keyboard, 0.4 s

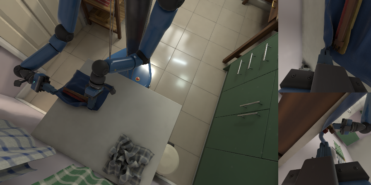R -412 701 211, 85 0 -52, 44 -52 73, 2. L -202 690 136, -31 71 -64, 31 71 63, 3. Base. Camera 1521, 8 95 30, 100 -8 0

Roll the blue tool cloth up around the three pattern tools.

R> d6 r5 w11 k14 q1 j8 x2 L> d2 w3 x3
